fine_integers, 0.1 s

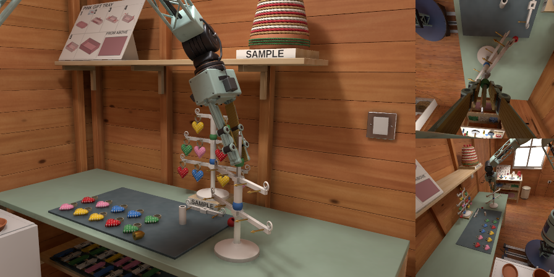R 803 -213 285, -4 -42 -91, 100 -9 0, 27. Base. Camera -80 -737 510, 80 57 -17, 58 -81 1
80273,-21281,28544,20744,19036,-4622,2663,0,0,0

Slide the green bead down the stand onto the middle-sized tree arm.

80273,-21281,26043,20747,19068,-4552,1475,-4,-1,0
